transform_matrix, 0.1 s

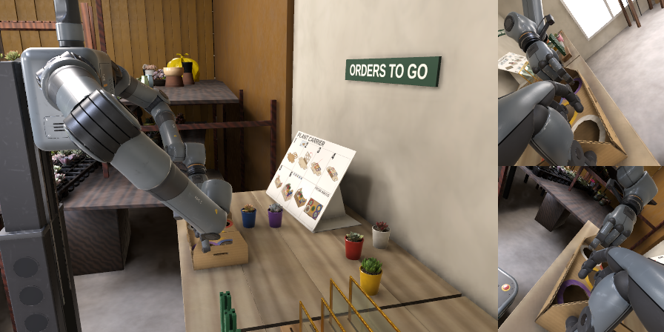R 356 -161 68, -2 14 -99, -3 99 14, 37, tips 17 10 115, 27 84 117, 6 44 75, -13 40 67. L 351 17 71, 1 -13 -99, -3 99 -13, 38, tips 17 -9 115, 27 -84 117, 6 -43 74, -13 -40 67. Base. Camera 285 -1102 540, 20 94 -26, 98 -21 -1
right matrix: -0.999 -0.030 -0.024 0.356 -0.033 0.989 0.142 -0.161 0.019 0.142 -0.990 0.068; gripper: 0.037; thumb: 0.017 0.010 0.115; index: 0.027 0.084 0.117; middle: 0.006 0.044 0.075; ring: -0.013 0.040 0.067
left matrix: -1.000 -0.026 0.010 0.351 -0.027 0.991 -0.128 0.017 -0.007 -0.128 -0.992 0.071; gripper: 0.038; thumb: 0.017 -0.009 0.115; index: 0.027 -0.084 0.117; middle: 0.006 -0.043 0.074; ring: -0.013 -0.040 0.067
base: 0.000 0.000 0.000

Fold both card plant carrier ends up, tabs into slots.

right matrix: -0.999 -0.031 -0.026 0.383 -0.034 0.989 0.144 -0.186 0.021 0.145 -0.989 0.068; gripper: 0.034; thumb: 0.017 0.013 0.114; middle: 0.006 0.044 0.074; ring: -0.013 0.040 0.068
left matrix: -1.000 -0.024 0.012 0.378 -0.026 0.991 -0.133 -0.014 -0.008 -0.133 -0.991 0.072; gripper: 0.023; thumb: 0.016 -0.013 0.114; middle: 0.006 -0.043 0.075; ring: -0.013 -0.041 0.066
